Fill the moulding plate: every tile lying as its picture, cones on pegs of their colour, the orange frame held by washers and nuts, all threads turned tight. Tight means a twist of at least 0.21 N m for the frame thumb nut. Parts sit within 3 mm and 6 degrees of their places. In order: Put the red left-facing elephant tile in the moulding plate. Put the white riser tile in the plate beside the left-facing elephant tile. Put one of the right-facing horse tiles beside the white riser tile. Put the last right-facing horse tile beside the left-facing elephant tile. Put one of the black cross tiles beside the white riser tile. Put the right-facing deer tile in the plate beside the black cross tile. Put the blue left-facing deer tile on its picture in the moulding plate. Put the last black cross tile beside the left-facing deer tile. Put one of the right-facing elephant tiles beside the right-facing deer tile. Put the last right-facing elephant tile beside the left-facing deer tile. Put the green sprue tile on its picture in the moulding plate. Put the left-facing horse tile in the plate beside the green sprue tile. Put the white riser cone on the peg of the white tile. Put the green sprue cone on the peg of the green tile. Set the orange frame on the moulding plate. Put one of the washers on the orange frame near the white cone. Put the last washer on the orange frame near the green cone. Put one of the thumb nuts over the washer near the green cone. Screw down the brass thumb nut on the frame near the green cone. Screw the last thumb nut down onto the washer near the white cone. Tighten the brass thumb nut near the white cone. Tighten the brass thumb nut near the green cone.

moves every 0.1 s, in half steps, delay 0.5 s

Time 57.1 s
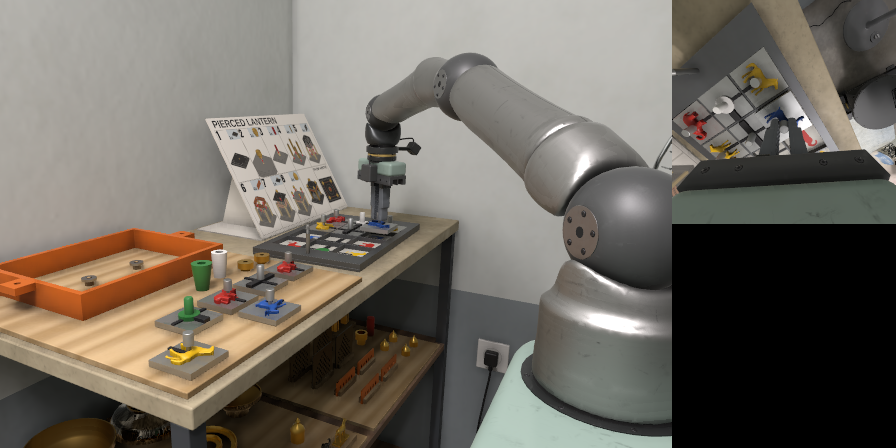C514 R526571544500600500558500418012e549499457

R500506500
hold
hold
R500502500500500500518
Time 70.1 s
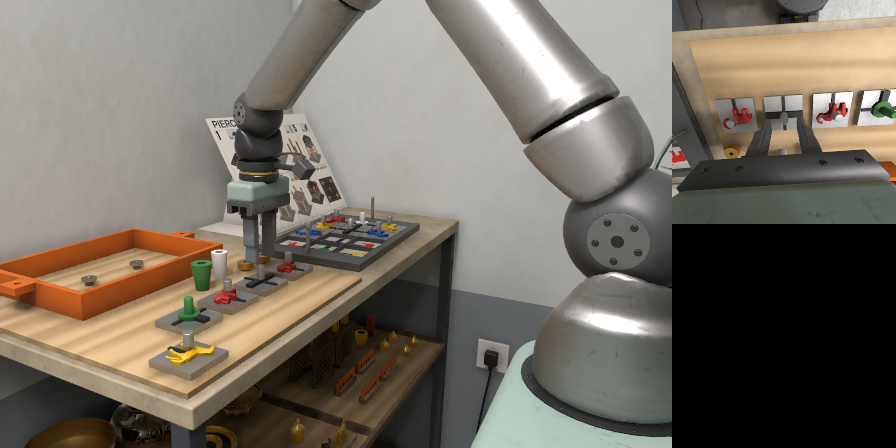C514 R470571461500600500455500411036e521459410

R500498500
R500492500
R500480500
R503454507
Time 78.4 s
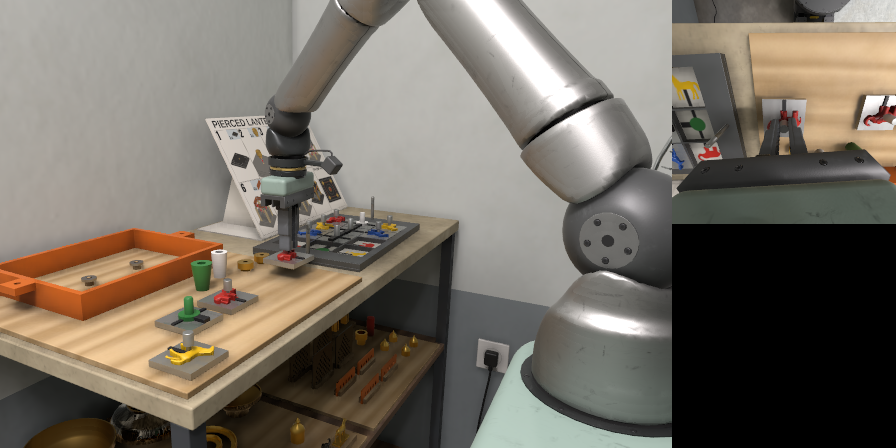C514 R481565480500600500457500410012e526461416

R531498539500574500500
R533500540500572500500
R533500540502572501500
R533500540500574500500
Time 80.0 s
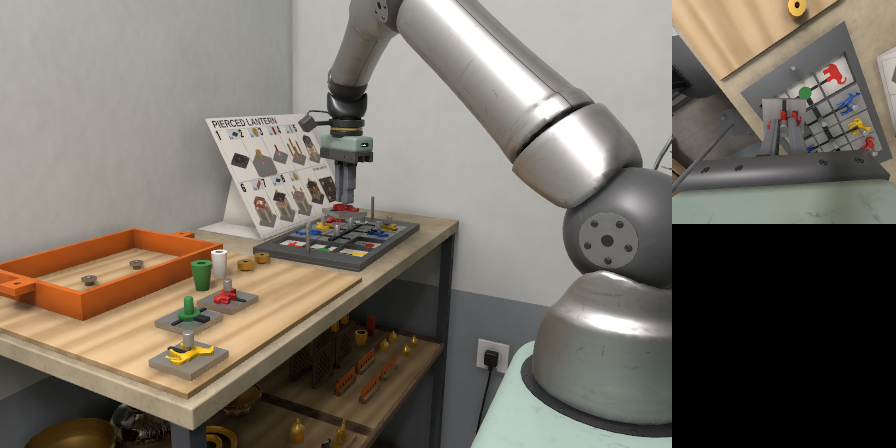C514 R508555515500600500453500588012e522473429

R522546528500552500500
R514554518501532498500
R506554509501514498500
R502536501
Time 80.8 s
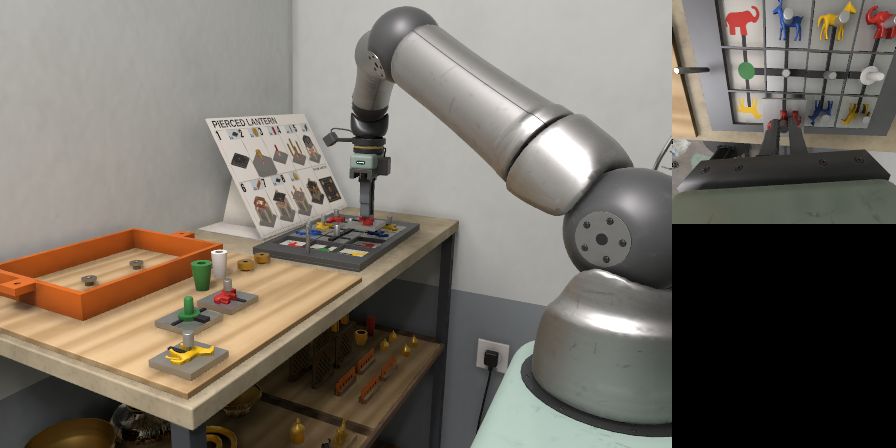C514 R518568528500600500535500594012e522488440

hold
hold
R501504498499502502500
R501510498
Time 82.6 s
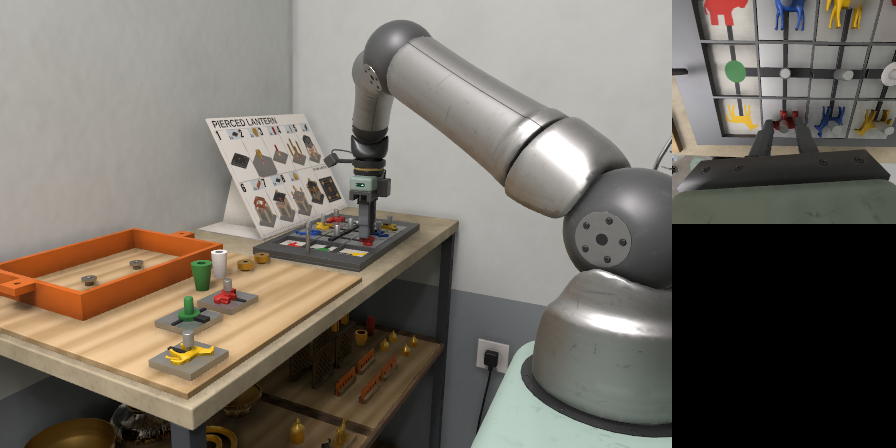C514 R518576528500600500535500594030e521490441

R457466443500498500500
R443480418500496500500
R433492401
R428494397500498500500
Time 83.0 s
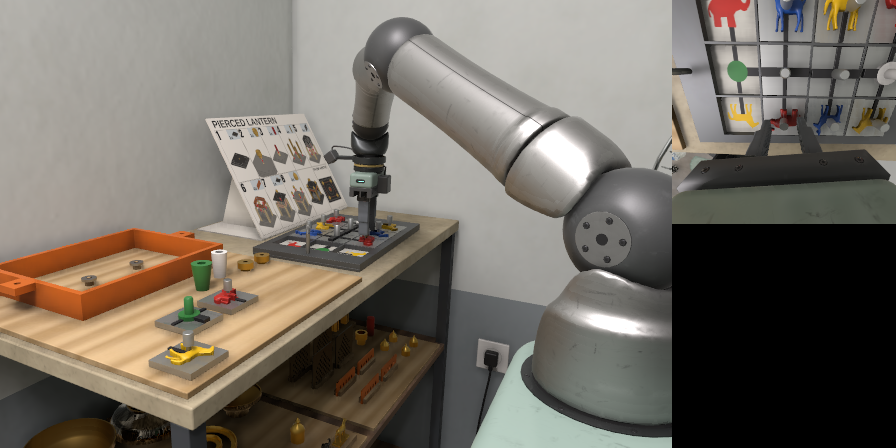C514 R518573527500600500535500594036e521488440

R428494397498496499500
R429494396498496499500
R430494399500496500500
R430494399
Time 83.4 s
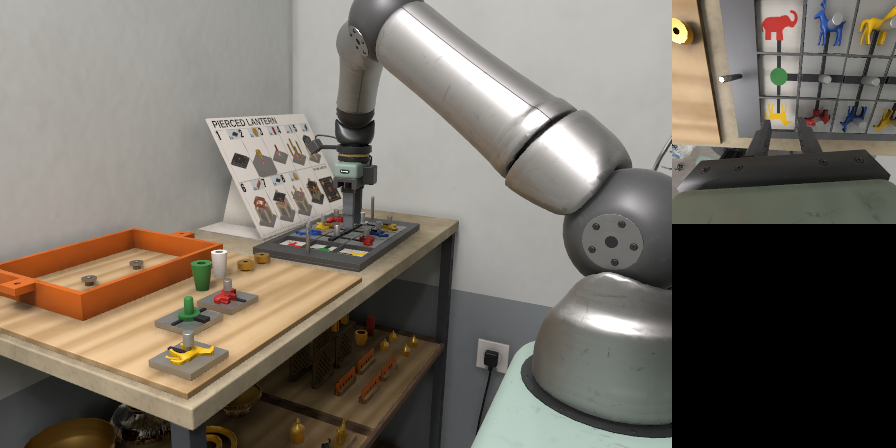C514 R506568510500600501533500594036e514477425

R428494397497498500500
R428494397498496499500
R430494399500496500500
R428494397500496500500
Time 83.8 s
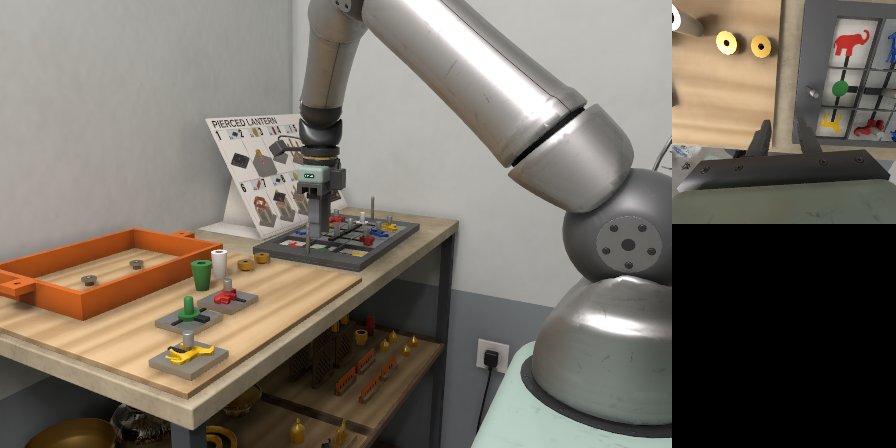C514 R490566487500600501531499595036e508468407

R433494404
R439494413497498500500e491496444
R456498434497498500500
R475504465500498500500
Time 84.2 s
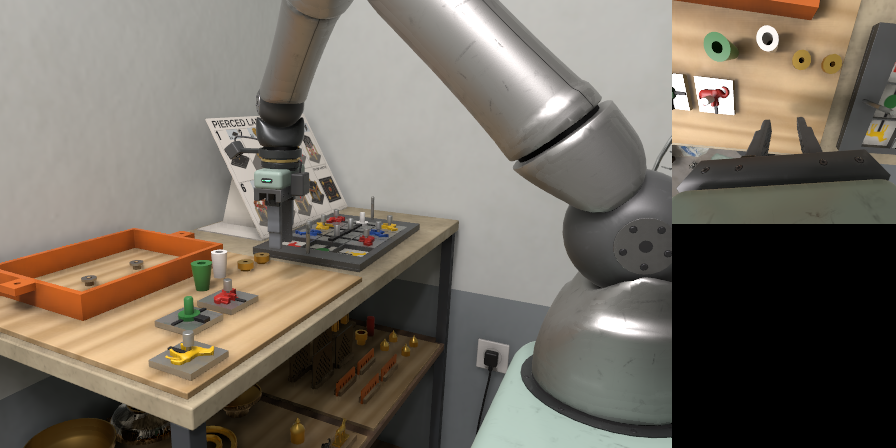C514 R474565463500600501528499596036e506463390

R491510489
R497514498
R500514500
hold
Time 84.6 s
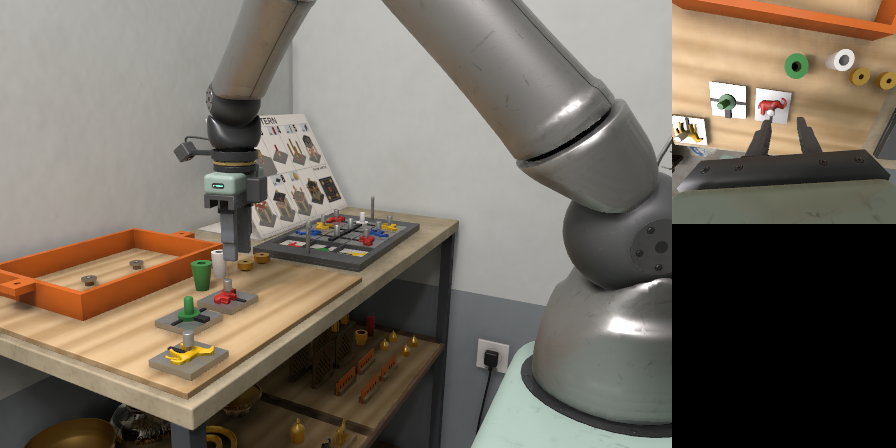C514 R461564445500600500527500596036e504461378

hold
hold
hold
hold
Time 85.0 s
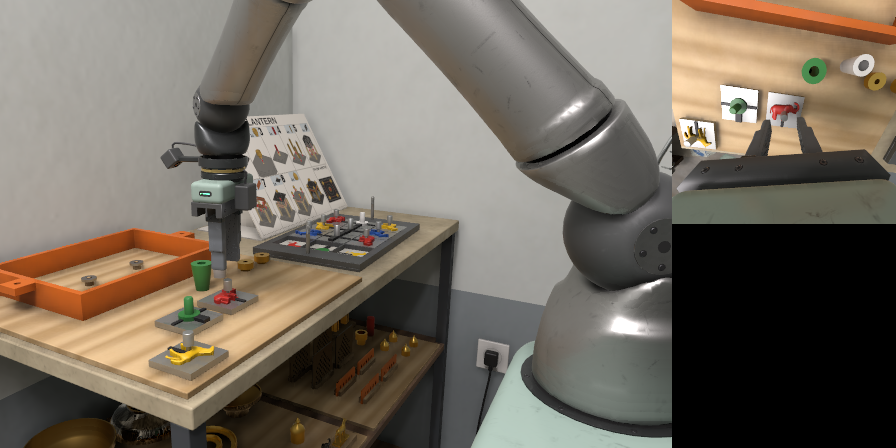C514 R460566443500600500526500596036e503462378

R500508500
R500516500
R500530500
R500538500
R500534500
R502520501500500500464
R500508500
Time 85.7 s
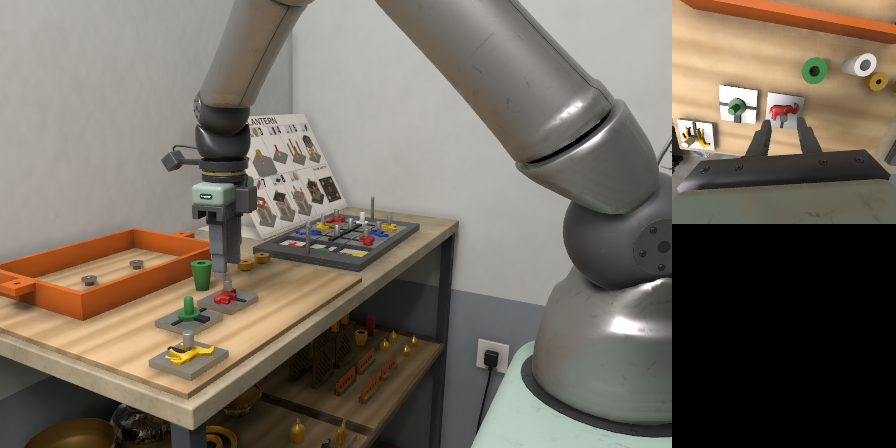C514 R460568443500600500526500597036e503463378

hold
hold
hold
R500492500
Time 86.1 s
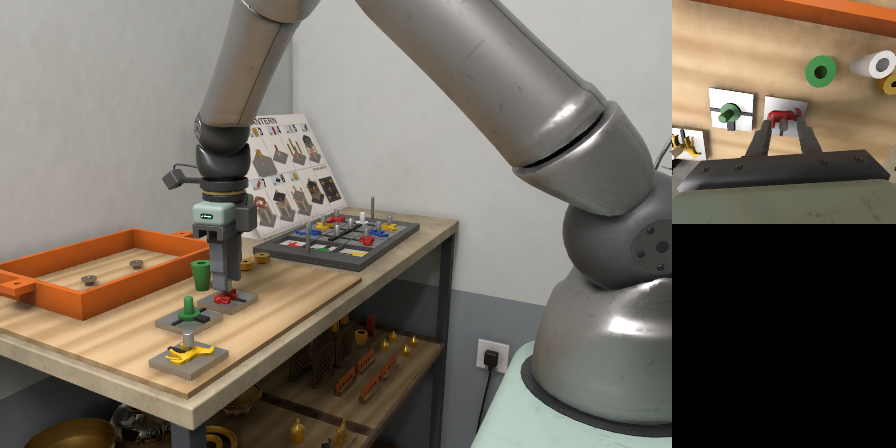C514 R460575443500600500526500597036e500466380

R500478500
R501450508
R507426522
R513422554
R519434587500498500500
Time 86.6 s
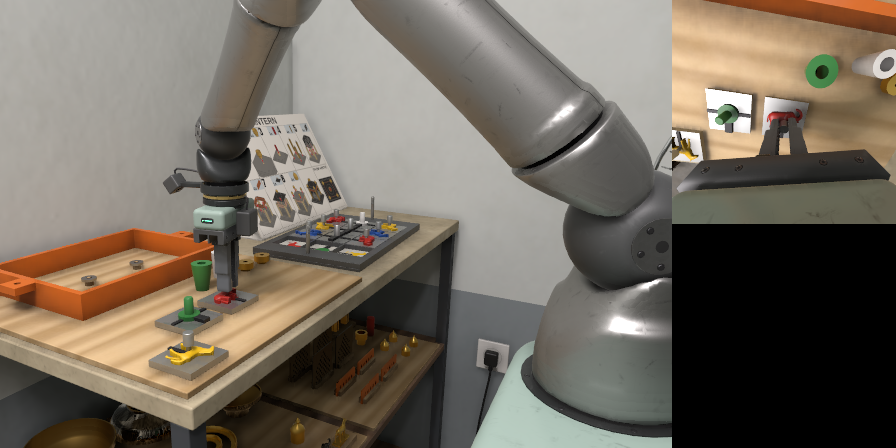C514 R460575443500600500526500597012e500466379

R526460609
R527484617500498500500
R526496619
R526500619
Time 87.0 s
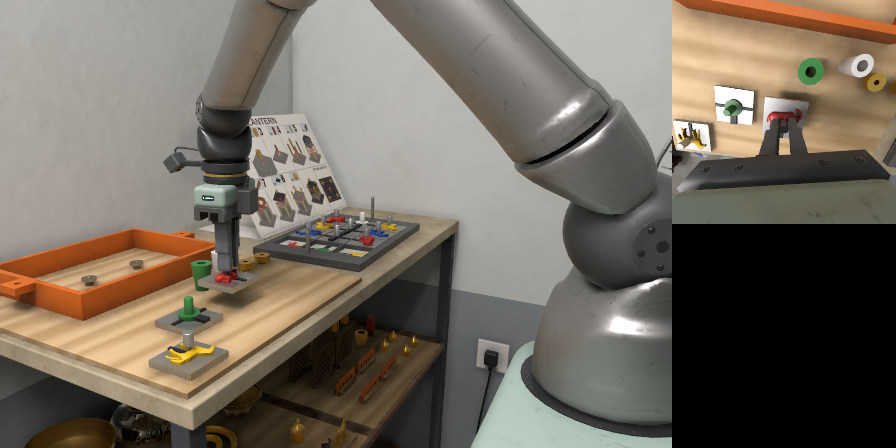C514 R461563447500600500526500597012e505461381

R527500617500498500500
R527500617
R528500620502498501500
R527500617
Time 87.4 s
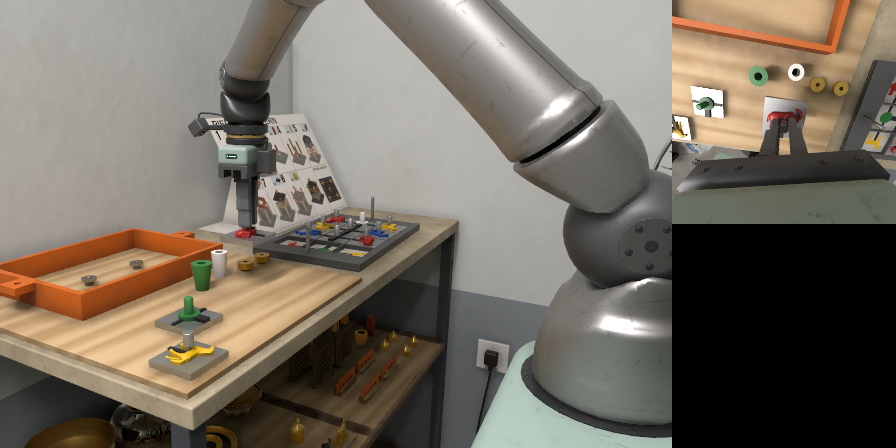C514 R466555471500600500525500597012e504467397

R525504611
R522508604502498501500
R519522584
R513540561
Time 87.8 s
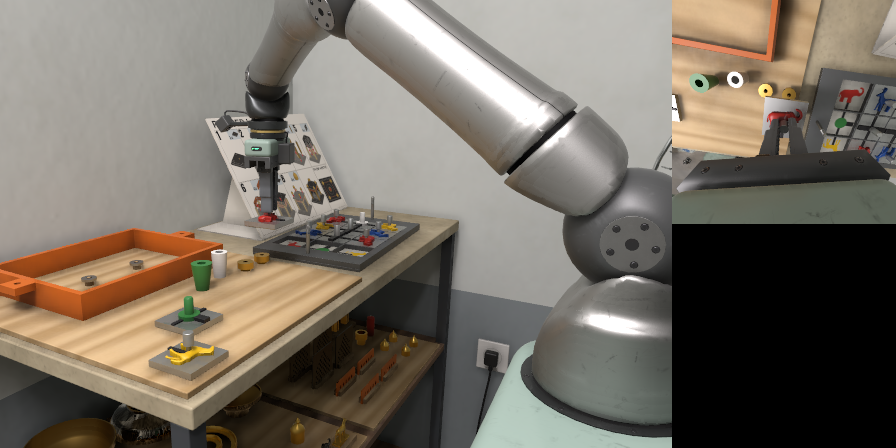C514 R472555498500600499524501597012e505480418

R506552533
R501556513
R499542502
R500524500
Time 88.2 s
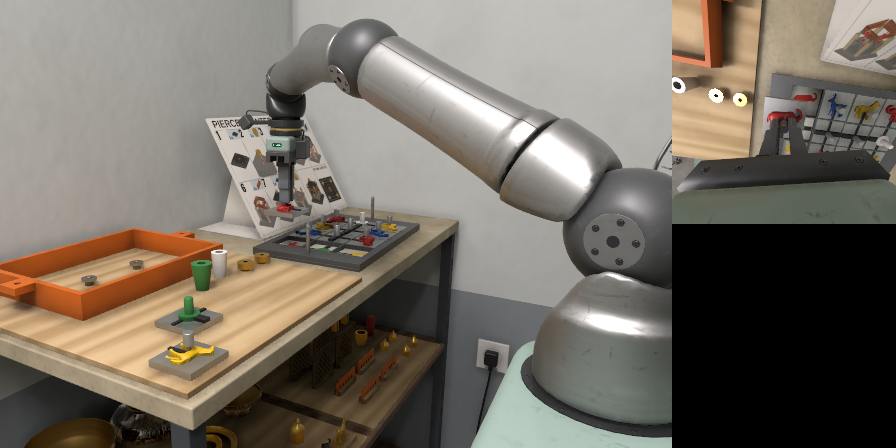C514 R478557522500600500522500597012e513499440

R500510500
hold
hold
hold
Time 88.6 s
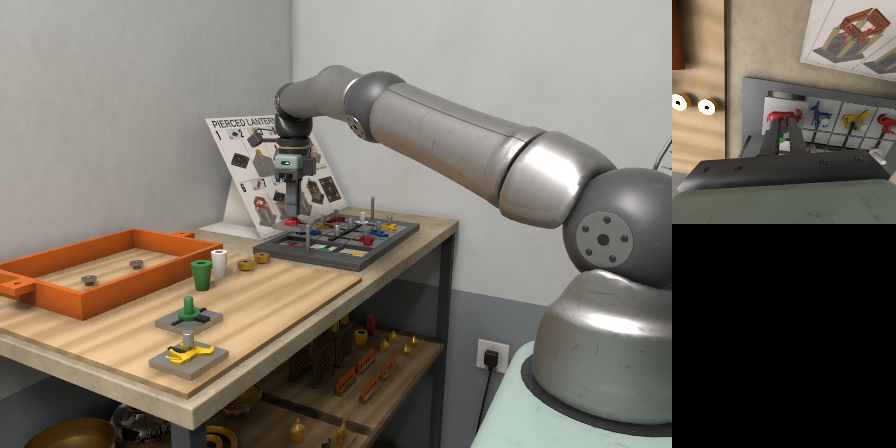C514 R479569528500600500522500597012e515508445

hold
R500504500
R498510499
R498518499
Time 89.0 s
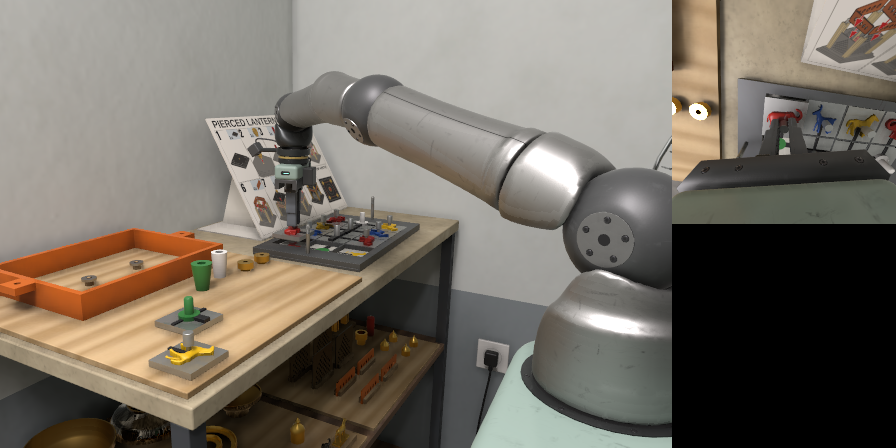C514 R479571528500600500522500597012e514508444

R500522500
R500520500
R500512500
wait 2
R500502500500500500518
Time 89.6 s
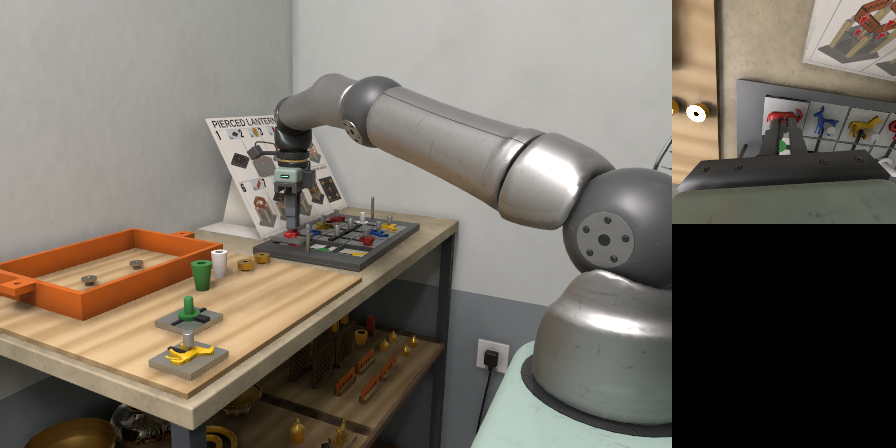C514 R479574528500600500522500597012e514509444

hold
hold
hold
R500494500500500500506
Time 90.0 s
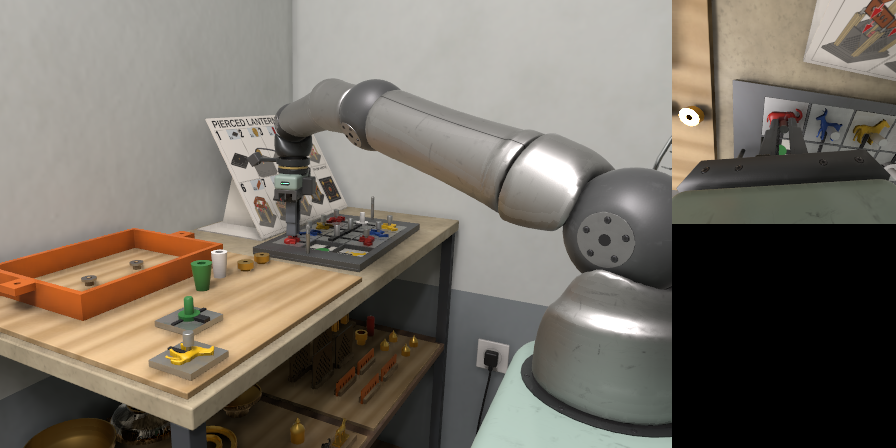C514 R479576528500600500522500597012e514510444

R500484500
R497470490
R493454475
R484454447
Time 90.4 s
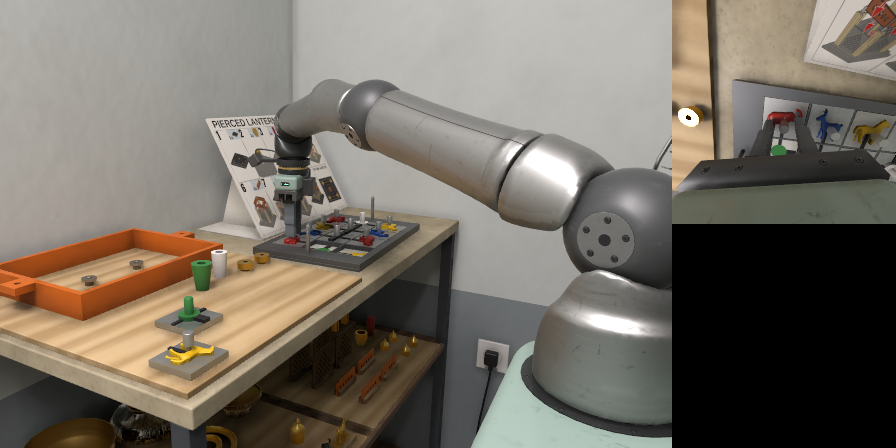C514 R479576528500600500522500597030e514510444

R476470417e453412415
R469486395500498500500e450416401
R469494388e462424402
R471498386498498499500
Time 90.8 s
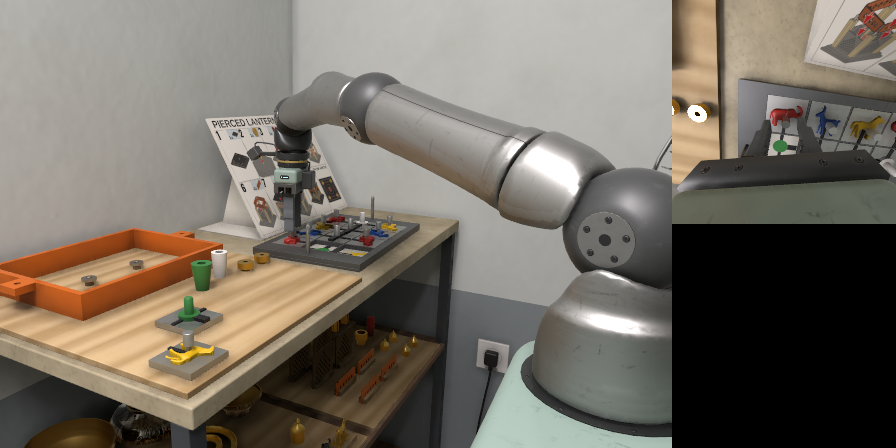C514 R478570525500600500522500597036e512504442

R467498384500496497500
R469498385
R468496386498498499500
R468496386
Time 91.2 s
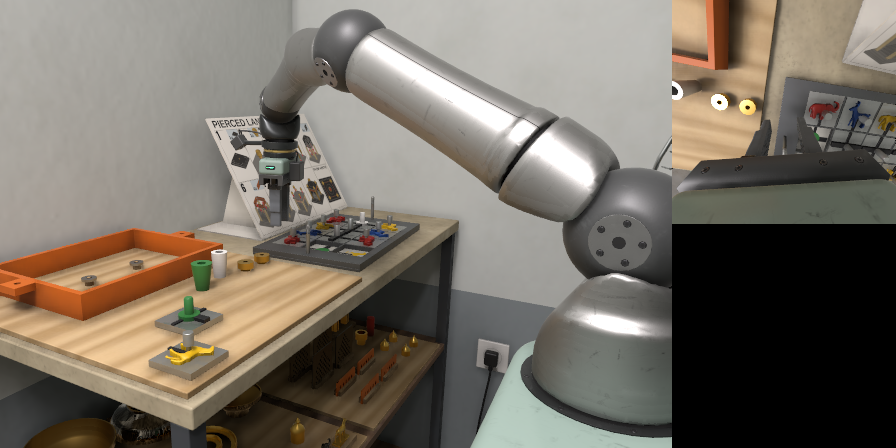C514 R472566504499600500521500598036e503485421

R466496385500498500500
R466496385500498500500
R468498386498498499500
R468498386498498499500
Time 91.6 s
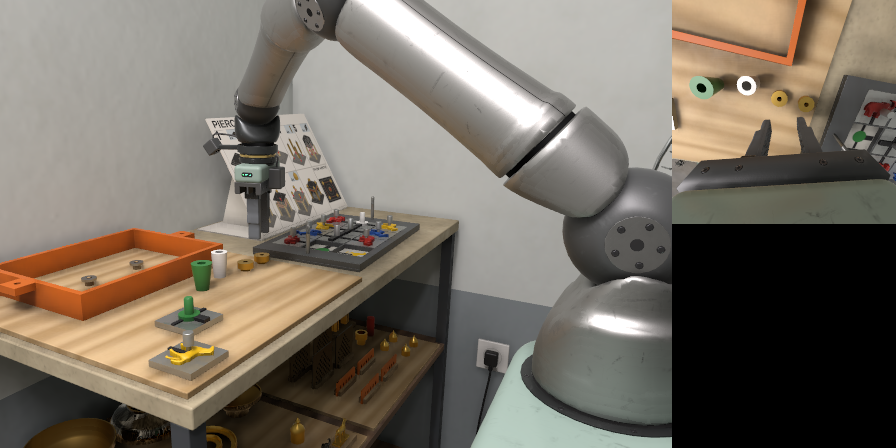C514 R465565478500600500519500598036e500473401

R468496386500498500500
R470496393500498500500
R474496408498498499500
R482500436498498499500
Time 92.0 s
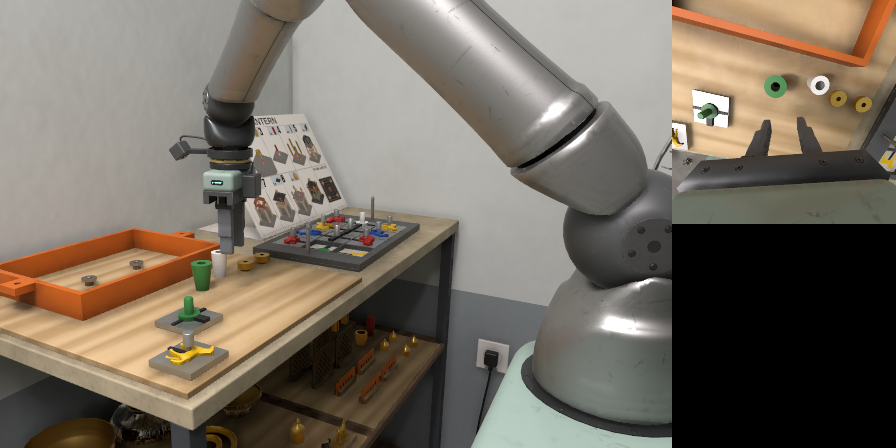C514 R458564452500600500518500598036e501465384

R492506467
R495512489
R497516498
R500512500
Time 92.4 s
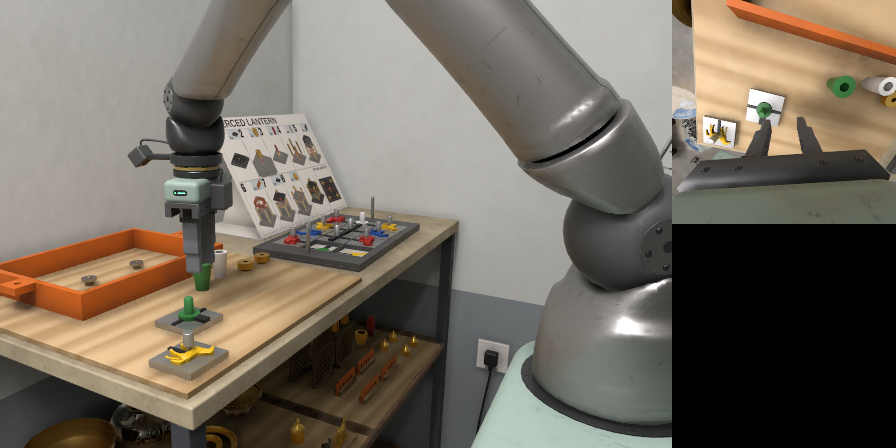C514 R451563429500600500516500599036e504461370

hold
hold
R499500502
hold
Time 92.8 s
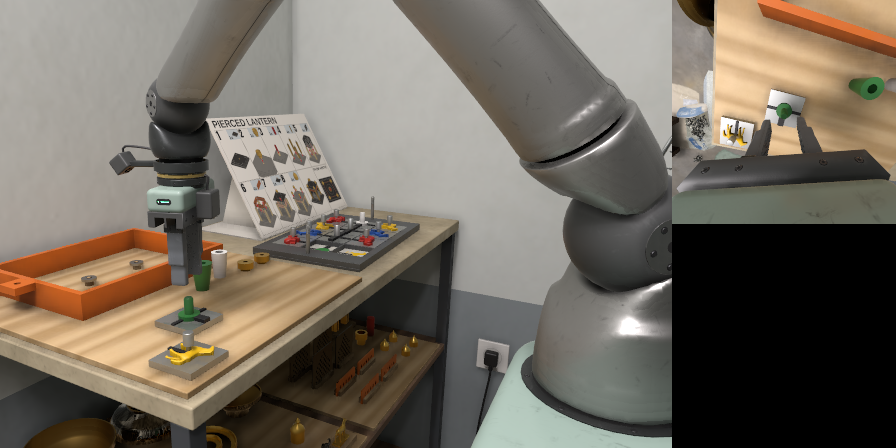C514 R450566424500600500516500599036e504461368

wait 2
R500508500
R499516502
R499530502
R500540500
R500534500
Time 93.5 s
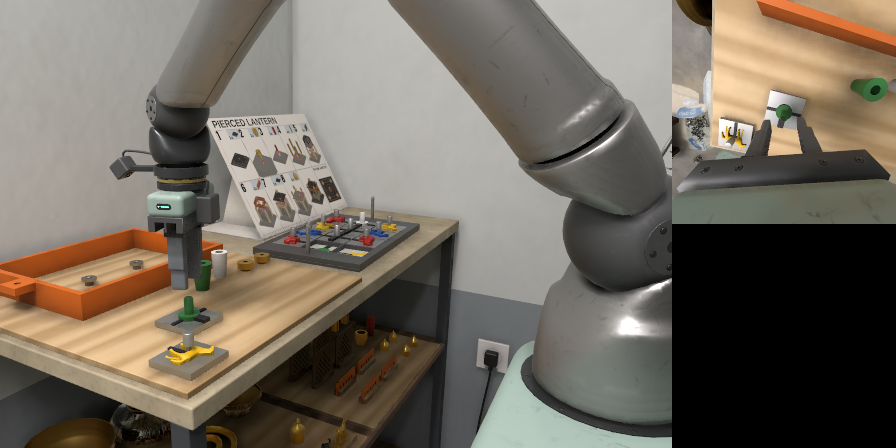C514 R450566425500600500516500599036e504461368

R500522500500500500464
hold
hold
hold
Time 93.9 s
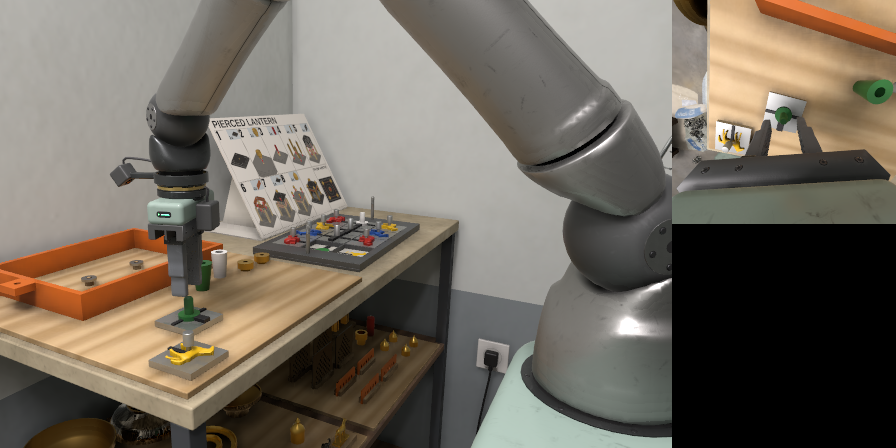C514 R450571425500600500516500599036e501464369

hold
R500490500
R502478501
R504452505500498500500
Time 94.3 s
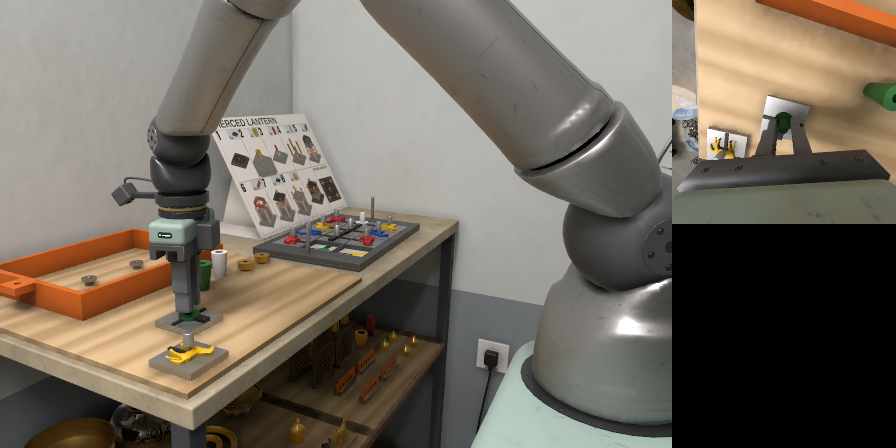C514 R449576425500600500516500599012e500465370

R508428516500492500500
R522416545500478500500
R536422574500464500500
R545446596500454500500
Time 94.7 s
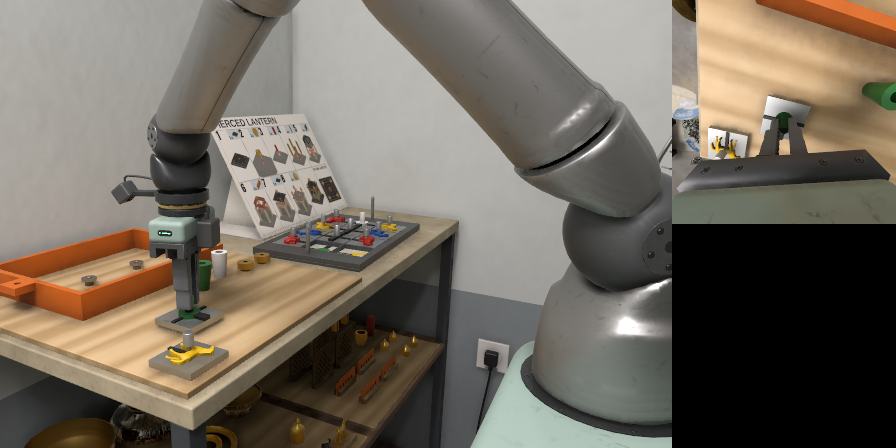C514 R450573425500600500516500599012e501464369

R548472605500450500500
R550490609500448500500
R553498609502448501500
R551500607502448501500
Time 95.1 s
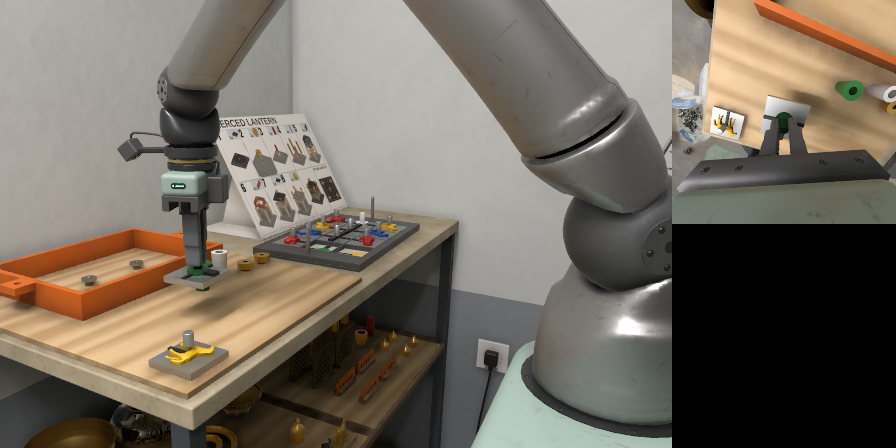C514 R454557434500600500499500600012e508458374

R551500607500448500500
R551500607500446500500
R551500607500446500500
R551500607500448500500
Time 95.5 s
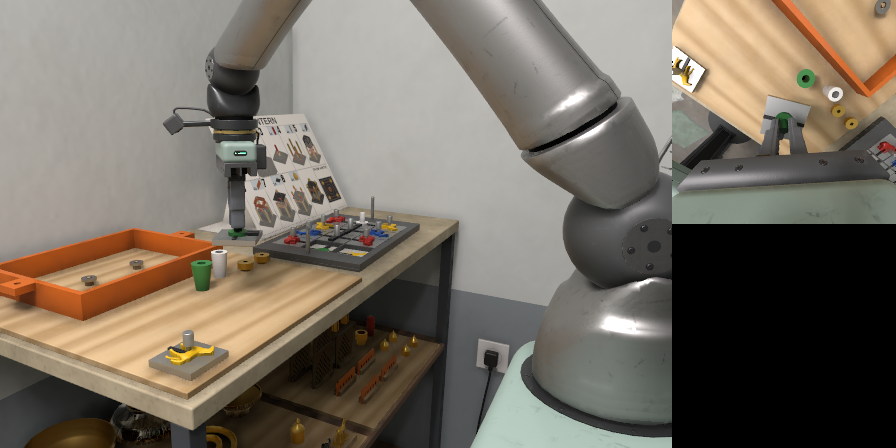C514 R465553458500600500461500592012e511458389

R551500607502448501500
R551498607502446501500
R550500606502448501500
R547512600500452500500
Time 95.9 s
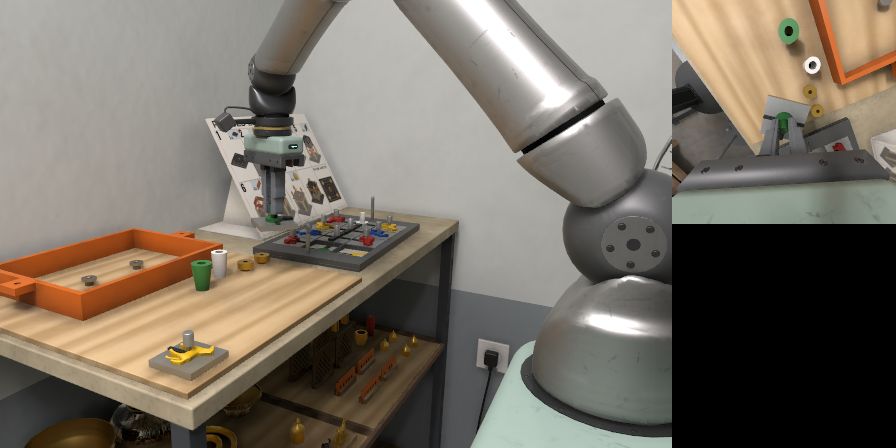C514 R477553482500600499427501569012e514462406

R542526586500458500500
R527542556502472501500
R513556526503486500500
R501558508e487526511
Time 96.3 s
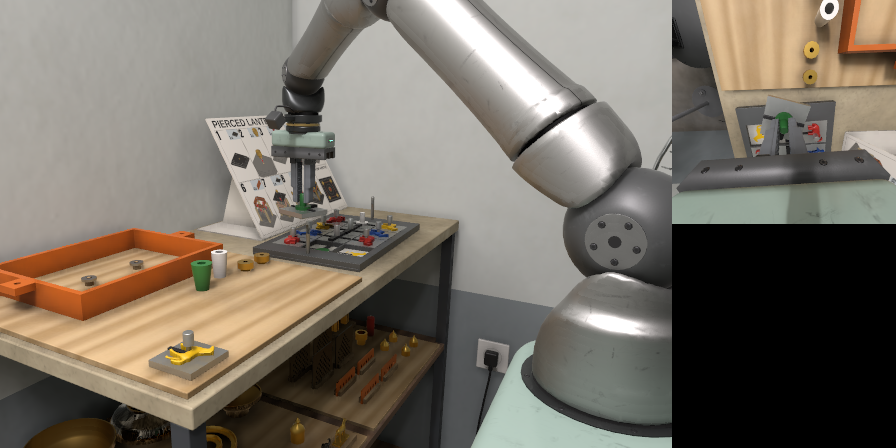C514 R488553506500600500406500534012e519471425

R500554503e487522508
R500536500e494512505
R498518499e496506502
R500508497e497502500
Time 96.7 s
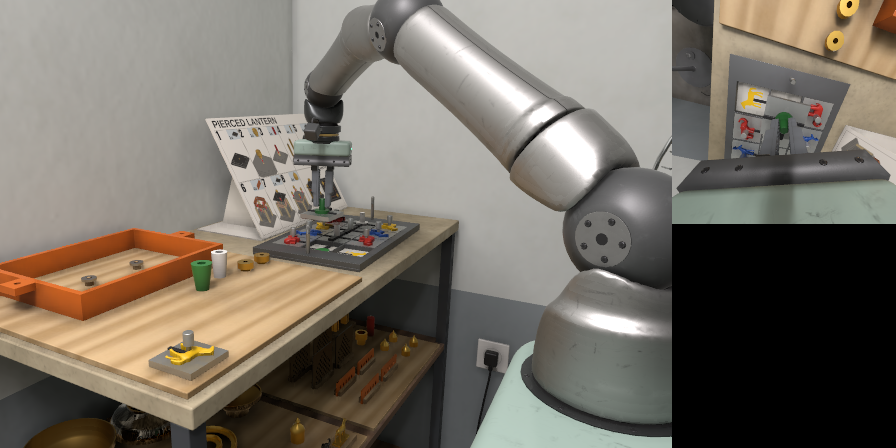C514 R495562520500600500401500512012e522482436

hold
hold
R500498500
hold
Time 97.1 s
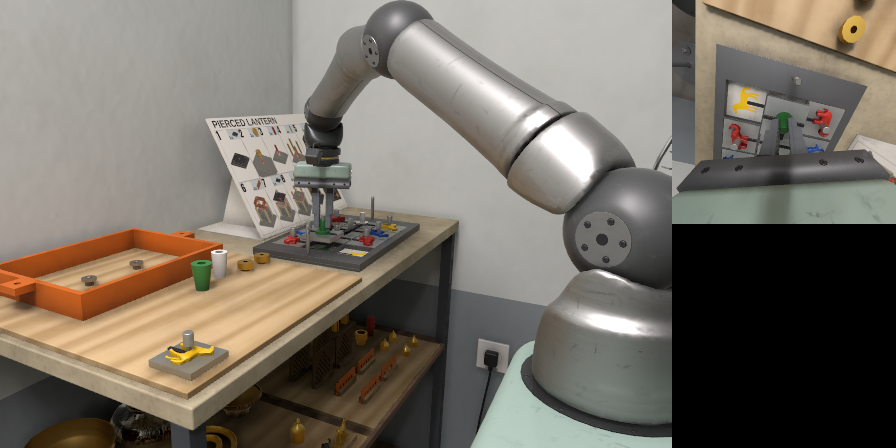C514 R495571520500600500401500512012e521485437

hold
R500504500
R501508498500498500500
R501518498
R500522500
R500520500
